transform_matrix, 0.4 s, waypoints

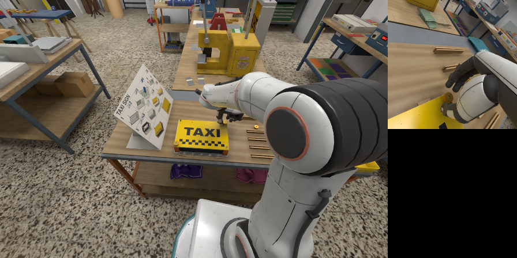R 596 109 100, 4 -4 -100, 73 -68 6, 38, tips 21 35 177, 34 94 178, 9 95 178, -14 57 94, -30 55 85. Base. Head 11 51. Camera 16 173 708, 62 12 -78, 20 -98 0
matrix: 0.679 0.733 0.045 0.596 0.734 -0.678 -0.041 0.109 0.000 0.060 -0.998 0.100; gripper: 0.038; thumb: 0.021 0.035 0.177; index: 0.034 0.094 0.178; middle: 0.009 0.095 0.178; ring: -0.014 0.057 0.094; little: -0.030 0.055 0.085
base: 0.000 0.000 0.000
head: 0.200 0.887

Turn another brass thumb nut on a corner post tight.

matrix: 0.682 0.731 0.014 0.593 0.730 -0.681 -0.053 0.112 -0.029 0.047 -0.998 0.096; gripper: 0.035; thumb: 0.022 0.038 0.177; middle: 0.009 0.094 0.178; ring: -0.014 0.057 0.093
